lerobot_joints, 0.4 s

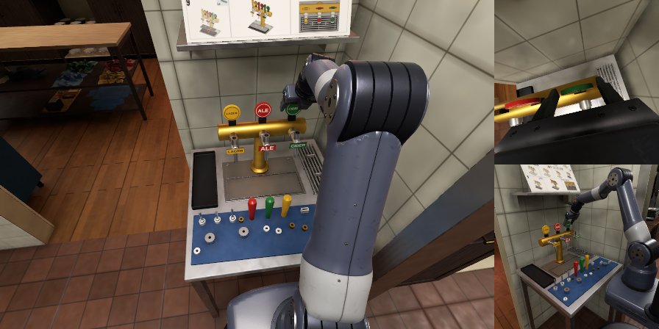R joints 13 35 67 10 45 -17, 679 -112 309, 55 0 -84, -1 -100 -1, 74. Torso joints 511. Base. Head -8 47. Camera 21 143 756, 67 -9 -74, -13 -99 0
{"j1.pos": 12.8, "j2.pos": 35.5, "j3.pos": 67.3, "j4.pos": 10.1, "j5.pos": 45.0, "j6.pos": -17.3, "grip.pos": 67, "t1.pos": 511.1, "forward.pos": 0.0, "left.pos": 0.0, "turn_left.pos": 0.0, "pan.pos": -7.6, "tilt.pos": 47.4}

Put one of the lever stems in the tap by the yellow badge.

{"j1.pos": 12.0, "j2.pos": 27.1, "j3.pos": 76.8, "j4.pos": 9.9, "j5.pos": 45.6, "j6.pos": -18.6, "grip.pos": 22, "t1.pos": 511.0, "forward.pos": 0.0, "left.pos": 0.0, "turn_left.pos": 0.0, "pan.pos": -7.6, "tilt.pos": 47.4}
